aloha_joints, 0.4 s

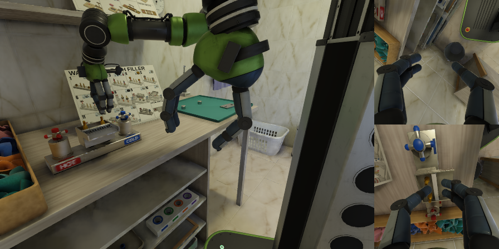R joints -28 17 75 -32 -73 -117, 564 -16 158, -4 4 -100, -86 51 5, 19, tips 0 -18 145, 12 17 147, -12 17 147. L joints 0 -44 136 0 -110 -1, 210 221 202, 37 0 -93, -93 0 -37, 60, tips 0 39 145, 12 -38 146, -12 -38 146. Torso joints 836. Base. Camera 164 476 314, 21 -91 -36, -98 -22 -2
[0.007, -0.767, 2.370, 0.000, -1.916, -0.011, 0.47, 0.000, 0.039, 0.145, 0.012, -0.038, 0.146, -0.012, -0.038, 0.146, -0.494, 0.297, 1.308, -0.560, -1.272, -2.035, 0.15, 0.000, -0.018, 0.145, 0.012, 0.017, 0.147, -0.012, 0.017, 0.147, 0.836, 0.000, 0.000, 0.000]

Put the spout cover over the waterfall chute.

[0.003, -0.767, 2.371, 0.000, -1.916, -0.008, 0.48, 0.000, 0.039, 0.145, 0.012, -0.039, 0.147, -0.012, -0.039, 0.147, -0.470, 0.233, 1.456, -0.562, -1.370, -2.040, 0.50, 0.000, -0.044, 0.145, 0.012, 0.043, 0.147, -0.012, 0.043, 0.147, 0.836, 0.000, 0.000, 0.000]
